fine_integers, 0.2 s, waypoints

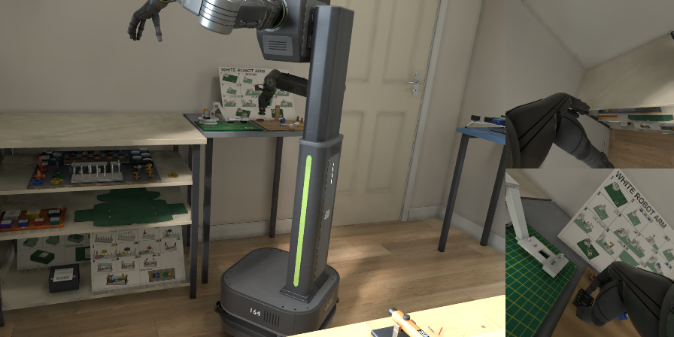R 347 -362 874, 1 -1 -100, 73 -68 2, 13, tips 13 20 105, 13 53 106, 6 38 53, -8 35 47, -18 35 43. L 379 402 1196, 0 0 -100, -100 0 0, 81, tips 13 10 103, 18 -89 104, 3 -90 105, -11 -90 102, -24 -88 86. Base. Camera -635 1472 1205, 46 -84 -29, -86 -50 6
34704,-36190,87364,28671,12416,92,1274,1251,2017,10452,1286,5339,10556,565,3764,5296,-822,3509,4708,-1823,3481,4258,37850,40193,119571,22191,-22217,12,8060,1264,1037,10329,1773,-8906,10425,335,-8955,10524,-1055,-9011,10210,-2364,-8789,8573,0,0,0

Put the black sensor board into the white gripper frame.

41642,-31974,88145,28558,12665,78,26,1348,3556,10071,1522,3848,10062,564,3797,5307,-828,3539,4680,-1798,3504,4225,37953,40222,119520,22177,-22206,6,8060,1264,1037,10329,1773,-8906,10425,335,-8956,10524,-1055,-9011,10210,-2364,-8789,8573,-1,-1,0
